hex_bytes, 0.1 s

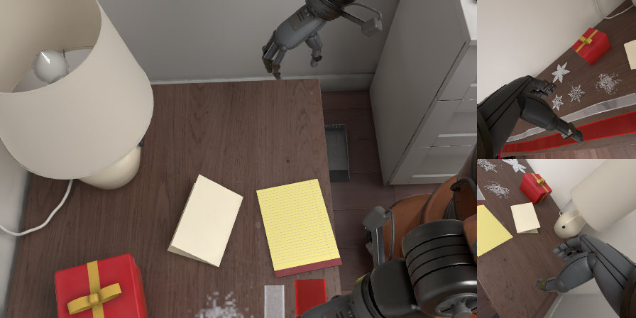R 67 716 528, 5 99 -9, -96 2 -28, 55, tips 13 6 104, 18 72 105, 3 74 105, -10 75 102. L 69 655 83, 0 100 0, 92 0 39, 81, tips 13 10 103, 18 -89 104, 3 -89 105, -11 -90 102. Camera 1693, -4 90 44, 100 5 0

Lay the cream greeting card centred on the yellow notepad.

80987183D80589A8AD9807FF8337FE8007D97FF8007D48018007DA802800800800800800800000800800800800800800800800800800800800
